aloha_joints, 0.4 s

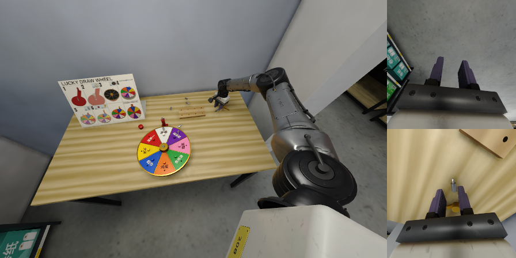R joints 76 72 -121 55 -55 54 71, 413 -696 50, 4 13 -99, 98 -19 1, 28. L joints 80 74 -98 131 76 -79 -1, 360 330 187, 0 0 -100, -86 -51 0, 34. Torso joints 420. Base. Head -56 57. Camera 199 -59 737, 31 -46 -83, -83 -56 0
[1.394, 1.293, -1.707, 2.294, 1.325, -1.378, -0.012, 0.36, 1.331, 1.251, -2.110, 0.954, -0.966, 0.943, 1.240, 0.29, 0.420, 0.000, 0.000, 0.000, -0.977, 0.988]

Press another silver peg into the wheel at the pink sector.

[1.395, 1.293, -1.707, 2.294, 1.325, -1.378, -0.012, 0.36, 1.344, 1.243, -2.131, 0.934, -0.999, 0.943, 1.344, 0.29, 0.420, 0.000, 0.000, 0.000, -0.977, 0.988]
